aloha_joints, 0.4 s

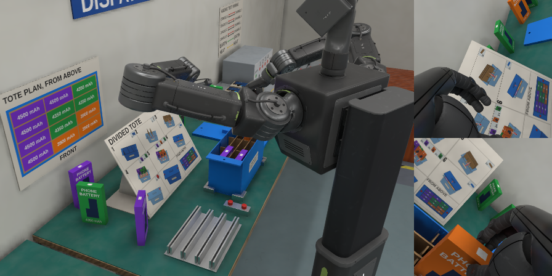R joints 111 51 -114 131 62 -53 61, 451 -104 272, 1 1 -100, 87 50 1, 17, tips 12 25 104, 19 54 105, 5 54 105, -8 34 51, -17 32 46. L joints 125 61 -124 126 70 -54 57, 484 199 302, 0 0 -100, -97 26 0, 36, tips 12 -15 105, 20 -63 105, 6 -64 106, -8 -33 55, -18 -33 50. Torso joints 788. Base. Camera -526 841 839, 71 -53 -47, -59 -80 2
[2.181, 1.068, -2.165, 2.204, 1.227, -0.946, 1.001, 0.45, 0.012, -0.015, 0.105, 0.020, -0.063, 0.105, 0.006, -0.064, 0.106, -0.008, -0.033, 0.055, -0.018, -0.033, 0.050, 1.941, 0.897, -1.987, 2.284, 1.082, -0.925, 1.069, 0.21, 0.012, 0.025, 0.104, 0.019, 0.054, 0.105, 0.005, 0.054, 0.105, -0.008, 0.034, 0.051, -0.017, 0.032, 0.046, 0.788, 0.000, 0.000, 0.000]

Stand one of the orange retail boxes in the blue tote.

[2.181, 1.067, -2.165, 2.202, 1.228, -0.946, 1.000, 0.45, 0.012, -0.015, 0.105, 0.020, -0.063, 0.105, 0.006, -0.064, 0.106, -0.008, -0.033, 0.055, -0.018, -0.033, 0.050, 1.850, 0.879, -2.045, 2.268, 0.917, -0.881, 1.145, 0.02, 0.015, 0.044, 0.098, 0.019, 0.045, 0.102, 0.004, 0.045, 0.101, -0.008, 0.034, 0.051, -0.016, 0.032, 0.046, 0.788, 0.000, 0.000, 0.000]
